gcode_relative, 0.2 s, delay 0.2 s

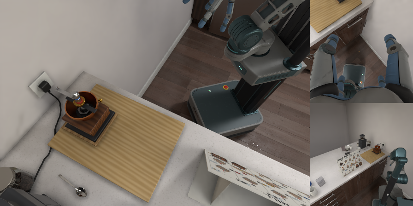R 414 10 1191, 47 -5 -88, -53 -81 -24, 160, tips 0 -93 158, 94 0 158, 0 93 158, -94 0 158. Base. Camera 790 640 1699, -13 -48 -87, -97 25 1

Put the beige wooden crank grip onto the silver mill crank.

G91 G1 X-0.1 Y0.1 Z-11.7
